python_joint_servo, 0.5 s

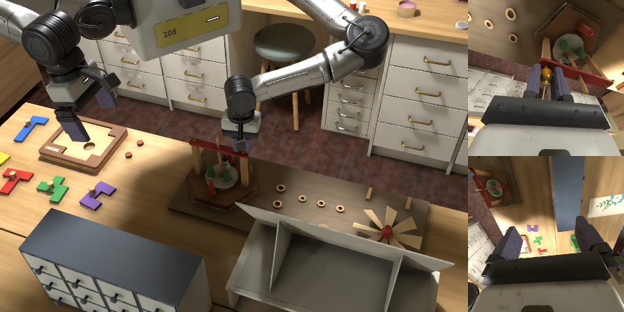R joints -7 122 16 127 -61 65 -2, 389 -343 525, 18 12 -98, 66 -75 3, 94. L joints 78 17 -111 124 -114 77 71, 310 14 203, 1 0 -100, -65 -76 0, 21. Torso joints 732. Base. Camera 1169 -419 1149, -63 30 -72, 47 88 -5
right.servo_j([-0.117, 2.131, 0.274, 2.211, -1.067, 1.132, -0.031])
right.gripper.move(0.094)
left.servo_j([1.356, 0.302, -1.930, 2.157, -1.990, 1.346, 1.236])
left.gripper.move(0.021)
torso.move(0.732)
base.move(0.000, 0.000, 0.000)

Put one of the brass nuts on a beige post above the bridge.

left.servo_j([1.344, 0.298, -1.935, 2.136, -2.001, 1.338, 1.224])
left.gripper.move(0.016)
